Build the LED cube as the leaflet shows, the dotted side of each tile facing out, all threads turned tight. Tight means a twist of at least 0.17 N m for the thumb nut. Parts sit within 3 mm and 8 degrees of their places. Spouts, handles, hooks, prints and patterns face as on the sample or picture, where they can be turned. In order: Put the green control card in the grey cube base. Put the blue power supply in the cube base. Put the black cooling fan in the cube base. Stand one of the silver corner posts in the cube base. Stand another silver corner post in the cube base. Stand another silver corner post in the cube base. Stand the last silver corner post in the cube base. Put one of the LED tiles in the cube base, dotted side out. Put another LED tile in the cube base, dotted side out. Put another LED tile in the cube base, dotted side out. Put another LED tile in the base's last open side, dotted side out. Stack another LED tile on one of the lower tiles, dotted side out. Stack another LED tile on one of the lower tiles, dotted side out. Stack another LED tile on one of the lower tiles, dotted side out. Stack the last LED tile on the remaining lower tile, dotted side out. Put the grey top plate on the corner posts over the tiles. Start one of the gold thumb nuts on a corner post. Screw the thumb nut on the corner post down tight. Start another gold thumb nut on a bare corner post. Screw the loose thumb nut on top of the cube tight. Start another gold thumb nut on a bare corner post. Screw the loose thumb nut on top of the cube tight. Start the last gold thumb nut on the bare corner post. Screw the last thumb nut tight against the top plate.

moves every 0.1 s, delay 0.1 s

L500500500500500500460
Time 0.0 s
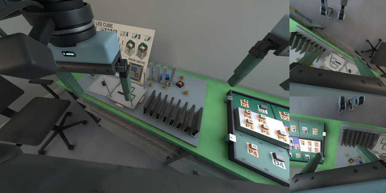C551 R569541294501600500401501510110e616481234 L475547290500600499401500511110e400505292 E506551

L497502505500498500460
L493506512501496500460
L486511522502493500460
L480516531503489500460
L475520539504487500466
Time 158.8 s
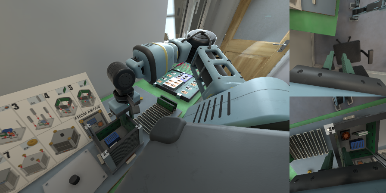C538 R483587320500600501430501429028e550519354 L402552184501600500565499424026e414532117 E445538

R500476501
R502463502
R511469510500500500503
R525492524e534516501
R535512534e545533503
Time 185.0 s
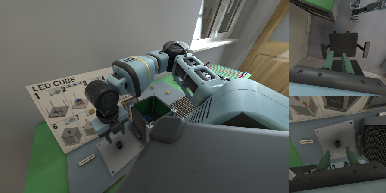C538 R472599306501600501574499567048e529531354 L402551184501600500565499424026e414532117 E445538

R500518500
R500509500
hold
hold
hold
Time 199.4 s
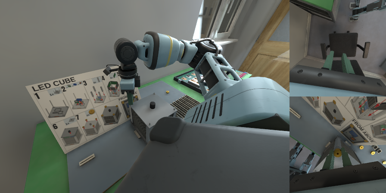C538 R485574337500600501498499600022e559527355 L402551184501600500565499424026e414532117 E445538

R500505499
R500505500
R500507500
R500508500
R501508500500500500500
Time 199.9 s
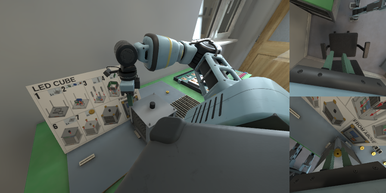C538 R485575337500600501498499600022e559527356 L402551184501600500565499424026e414532117 E445538

hold
hold
R501503500
R501497500
R500492501
R500488500
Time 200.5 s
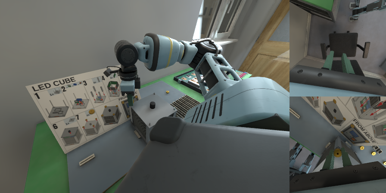C538 R485574337500600501498499600022e560526355 L402551183501600500565499424026e414532116 E445538

R500492499
R500497500
hold
hold
R500504500
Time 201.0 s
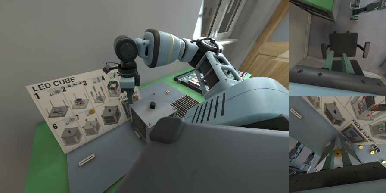C538 R485572337500600501498499600022e559526355 L402551184501600500565499424026e414532116 E445538

R499508500
R499508501
R500506500
R500505500
R500506500
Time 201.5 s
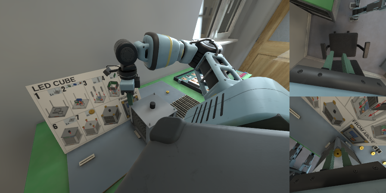C538 R485575337500600501498499600022e559527355 L402551184501600500565499424026e414532116 E445538

R500506500
R500508500
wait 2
R501503500
R501498500
R501492500
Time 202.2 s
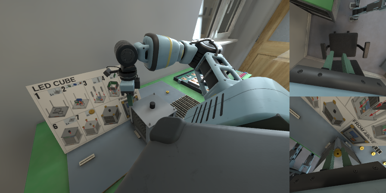C538 R485575337500600501498499600022e560526355 L402552184501600500565499424026e414532117 E445538

R500488500
R500492499
R500497500
hold
hold
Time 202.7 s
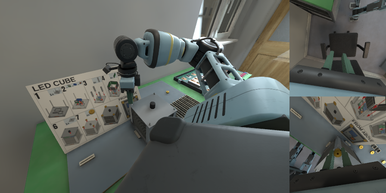C538 R485572337500600501498499600022e560525355 L402551184501600500565499424026e414532117 E445538

R499504500
R499507500
R499508499
R499506500
R500505500
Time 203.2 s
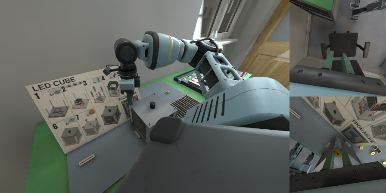C538 R485574337500600501498499600022e559526355 L402551184501600500565499424026e414532116 E445538

R500505500
R500506500
R500508500
hold
hold
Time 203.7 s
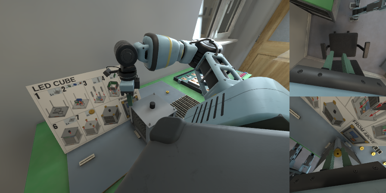C538 R485575337499600501498499600022e559526355 L402552184501600500565499424026e414532117 E445538

R501503500
R501498500e500504501
R501492500e500500500
R501489500e500496499
R501492500e500497499
R500497500
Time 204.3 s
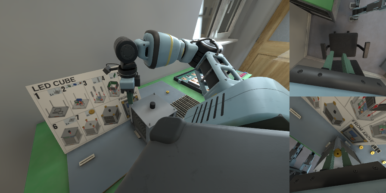C538 R485572337500600501498499600022e559526355 L402551184501600500565499424026e414532117 E445538

hold
hold
R501503500
R501507500
R501508500
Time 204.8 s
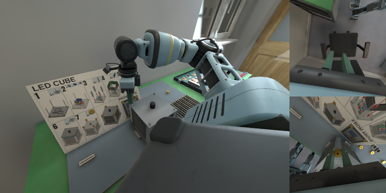C538 R486573337500600501498499600022e560526355 L402551184501600500565499424026e414532117 E445538

R500506500
R500505500
R500506500
R500506500
R500505500
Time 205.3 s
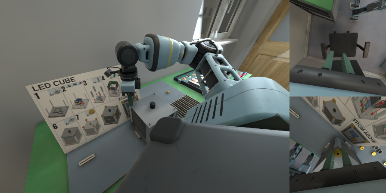C538 R486576337500600501498499600022e560527355 L402551184501600500565499424026e414532117 E445538

hold
hold
R501501500500516500500
R501501500500533500500
R501501500500547500500e500500500
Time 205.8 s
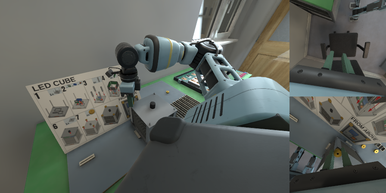C538 R486577337500600501521499598022e560527355 L402551184501600500565499424026e414532117 E445538

R500501500500556500500
R500501500500560500500
R500501500500561500500e499497499
R501501500500561500500
R501501500500561500500e501500500
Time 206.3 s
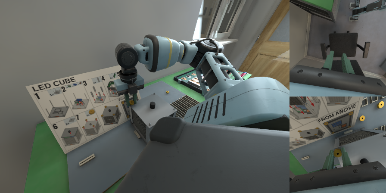C538 R486577337500600501596500528022e560525355 L402551184501600500565499424026e414532117 E445538

R500501500500561500500
R500501500500561500500
R500501500500561500500
R500501500500561500500e502499500
R500501500500561501500
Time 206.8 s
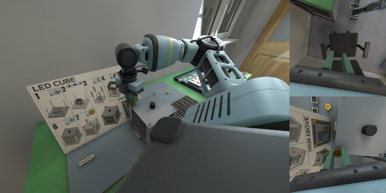C538 R486577337500600501575501434022e560524354 L402552184501600500565499424026e414532117 E445538

R500501500500561501500
R500501500500561500500e501496499
R500501500500561500500
R500501500500561500500e501499500
R500501500500561500500
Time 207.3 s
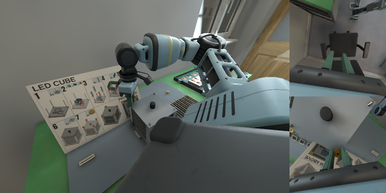C538 R486577337500600501462501408022e560522354 L402551184501600500565499424026e414532117 E445538

R500501500500560500500
R500501500500560501500e501498499
R500501500500561501500
R500501500500561500500
R500500500500561500500e500497499
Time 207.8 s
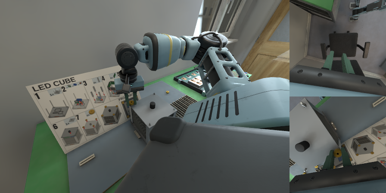C538 R486577337500600501402500483022e560521353 L402552184501600500565499424026e414532117 E445538

R500500500500561501500
R500501500500561500500
R500501500500557500500
R500500500500540501500
R500500500500520500500e500500500
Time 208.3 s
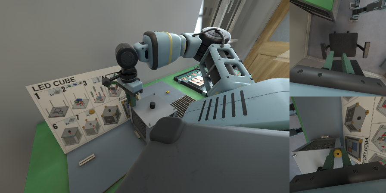C538 R486577337500600501440499580022e560517352 L402551184501600500565499424026e414532117 E445538

R500500500500511500500
R500500500500509500500
R500500500500509500500
R500501500500508500500e500494498
R499501499500508500500e499483494
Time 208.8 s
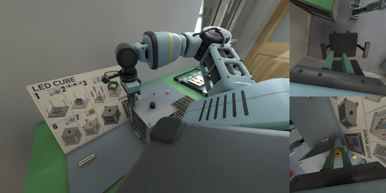C538 R486577337500600501456499590022e560516352 L402551184501600500565499424026e414532117 E445538

R498501498500508500500e494462484
R499501499500507500500e494454478
R500501500501505500500e497469484
hold
hold
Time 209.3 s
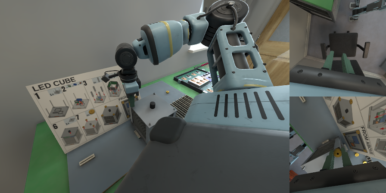C538 R486577337500600501466499594022e559502345 L402552184501600500565499424026e414532117 E445538

hold
R499501500500500500511
hold
hold
R500500500
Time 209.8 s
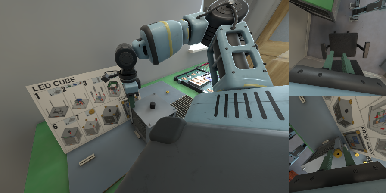C538 R486578337500600501466499594033e558502345 L402552184501600500565499424026e414532117 E445538

R500499500500495500500
R500499500500481500500
R500500500500465500500
R500501500500451500500
R501500500500443500500
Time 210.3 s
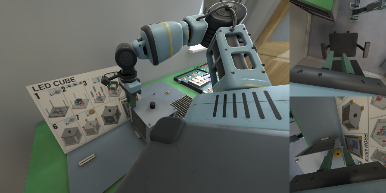C538 R485577337500600501435499576033e559503346 L402552184501600500565499424026e414532117 E445538

R500500500500440500500
R500500501500439500500
R500500501500439499500e501512506
R500500500500439499500
R500500500500439500500
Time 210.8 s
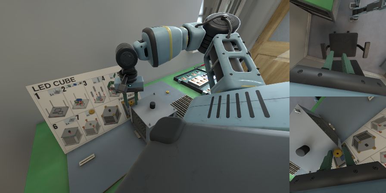C538 R486577337500600501407501464033e560510349 L402552184501600500565499424026e414532116 E445538

R500500500500440500500
R500500499500440500500
R500500500500439500500e501510504
R500500500500439499500
R500501500500439499500
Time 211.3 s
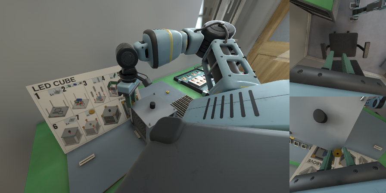C538 R486577337500600501491501400033e560514351 L402551184501600500565499424026e414532116 E445538

R500500500500440500500
R501500500500440500500
R501500500500439500500e501508503
R500500500500439500500
R500500500501439500500
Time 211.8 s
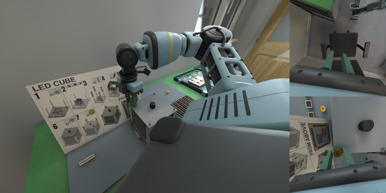C538 R486577337500600501586500449033e560517352 L402552184501600500565499424026e414532116 E445538

R500500500501439500500
R500500500500439500500e500507502
R500500500500439500500
R500501500500440499500
R500500500500439499500
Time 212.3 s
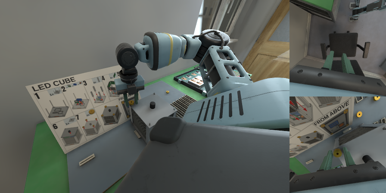C538 R486577337500600501584499555033e560519353 L402551184501600500565499424026e414532116 E445538

R500500500500439500500e500506502
R500500500500442500497
R500501500500450500500
R500500500500462500470
R500500500500480500500
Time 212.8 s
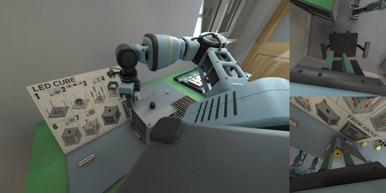C538 R486578337500600501504499600024e560521354 L402552184501600500565499424026e414532116 E445538

hold
hold
R500500500500505500500
R500500500500519500500
R500500500500535500500e500500500
